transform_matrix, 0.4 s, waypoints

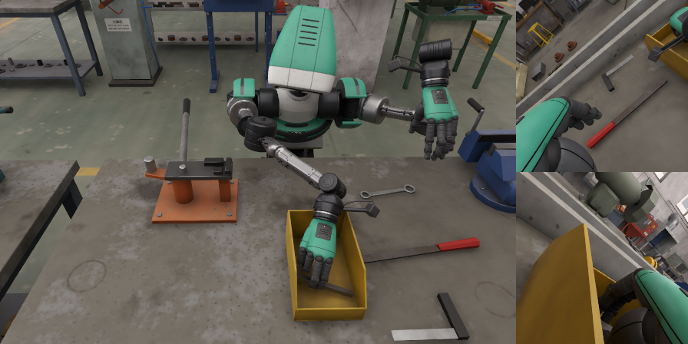R 843 -25 31, 32 -18 -93, 90 -25 36, 6, tips 15 38 123, 24 58 126, 6 59 126, -10 43 56, -22 42 51. L 572 262 231, 0 0 -100, -100 0 0, 96, tips 15 12 123, 21 -106 124, 4 -106 125, -13 -107 122, -28 -104 102. Camera 1269 -168 707, -77 1 -64, 1 100 0
right matrix: 0.295 0.900 0.320 0.843 0.952 -0.248 -0.180 -0.025 -0.083 0.358 -0.930 0.031; gripper: 0.006; thumb: 0.015 0.038 0.123; index: 0.024 0.058 0.126; middle: 0.006 0.059 0.126; ring: -0.010 0.043 0.056; little: -0.022 0.042 0.051
left matrix: 0.001 -1.000 -0.002 0.572 -1.000 -0.001 -0.001 0.262 0.001 0.002 -1.000 0.231; gripper: 0.096; thumb: 0.015 0.012 0.123; index: 0.021 -0.106 0.124; middle: 0.004 -0.106 0.125; ring: -0.013 -0.107 0.122; little: -0.028 -0.104 0.102

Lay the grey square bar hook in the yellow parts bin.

right matrix: 0.285 0.907 0.311 0.845 0.956 -0.245 -0.161 -0.026 -0.070 0.343 -0.937 0.022; gripper: 0.000; thumb: 0.018 0.062 0.112; index: 0.021 0.044 0.120; middle: 0.005 0.045 0.118; ring: -0.011 0.042 0.056; little: -0.021 0.042 0.051
left matrix: 0.001 -1.000 -0.001 0.572 -1.000 -0.001 -0.001 0.263 0.001 0.002 -1.000 0.231
